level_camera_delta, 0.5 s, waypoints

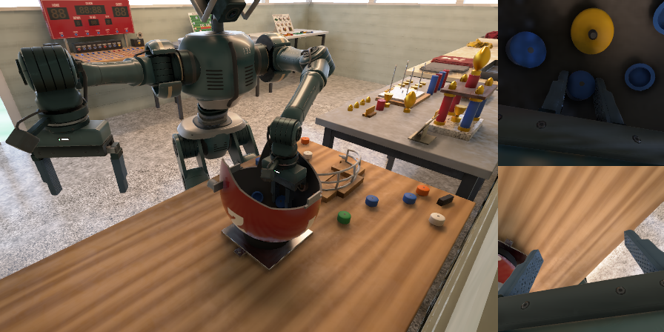R -295 298 428, -1 100 0, -100 -1 -7, 110. L 89 476 612, 2 100 1, -70 1 72, 34. Base. Camera 556, 0 51 86, 100 0 0

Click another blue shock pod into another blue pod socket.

R500500500 L509512509501500499467
